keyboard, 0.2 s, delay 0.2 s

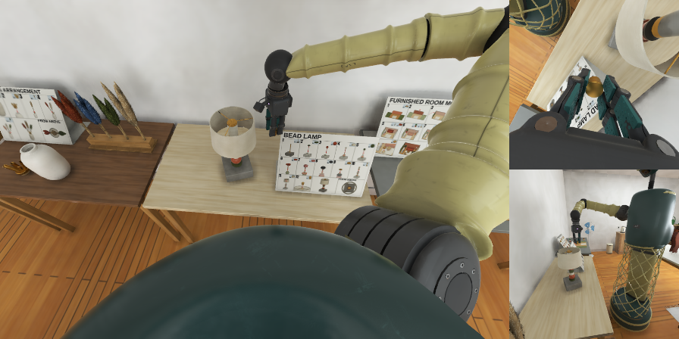R 73 547 572, 1 100 -1, -29 1 96, 25. Base. Head -30 55. Camera 918, 0 82 57, 100 0 0

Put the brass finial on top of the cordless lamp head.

> a10 r4 w5 q4 x10
